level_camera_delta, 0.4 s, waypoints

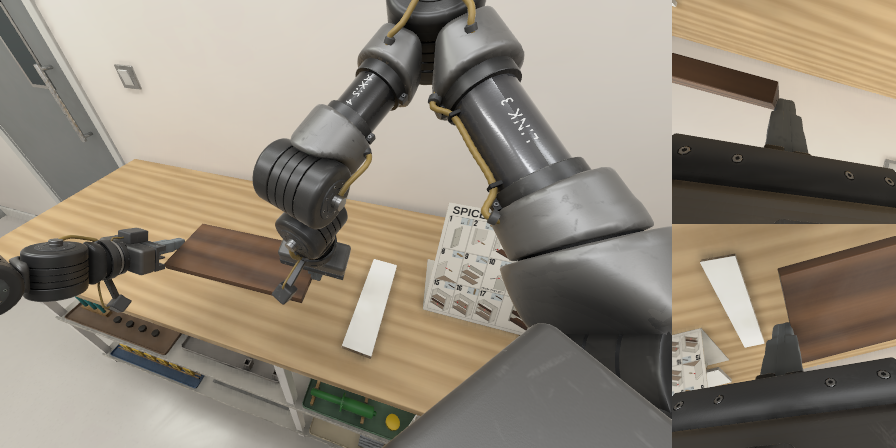R -37 444 347, -3 94 33, -96 -11 24, 0. L -346 443 428, 34 53 78, -93 7 36, 0. Base. Head -31 42. Camera 699, 0 67 74, 100 0 0

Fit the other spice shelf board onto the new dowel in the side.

R496422500501499502501 L508422499500503498500 E500500
